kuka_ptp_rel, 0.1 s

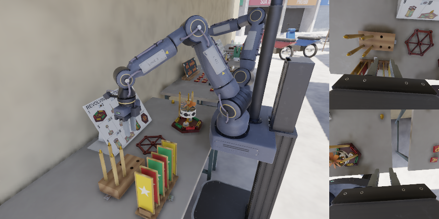R joints 14 -4 2 106 -20 74 -7, 340 -350 1148, 0 0 -100, 0 -100 0, 28. L joints -16 34 -67 88 18 63 -50, 423 458 1054, 0 0 -100, -1 -100 0, 32. Torso joints 585. Base. Camera 8 988 1460, 40 -81 -43, -90 -43 -2

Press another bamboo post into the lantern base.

L: PTP_REL {A1 3.97, A2 1.13, A3 1.11, A4 -2.94, A5 1.17, A6 1.08, A7 -2.06}
